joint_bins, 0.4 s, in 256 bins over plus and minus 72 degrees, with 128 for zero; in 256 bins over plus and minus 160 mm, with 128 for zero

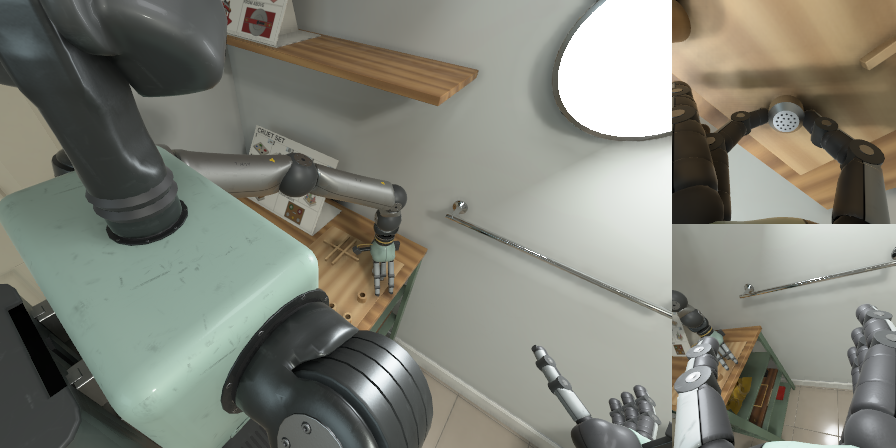R joints -30 24 67 125 -69 13 154, 408 -464 352, 91 35 -21, 30 -92 -25, 126, tips 0 -75 145, 23 74 147, 0 74 147, -23 74 147. L joints 73 -6 -110 33 -66 7 1, 610 21 26, -2 -2 -100, 67 74 -3, 29, tips 0 26 144, 23 -89 140, 0 -20 145, -23 -83 143. Torso joints 845. Base. Camera -4 -272 851, 58 45 -68, 64 -76 4

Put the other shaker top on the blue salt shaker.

128 128 128 128 128 128 128 255 128 128 128 128 128 128 128 128 128 128 128 128 134 135 134 143 123 123 133 29 128 128 128 128 128 128 128 128 128 128 132 130 128 128 128 128
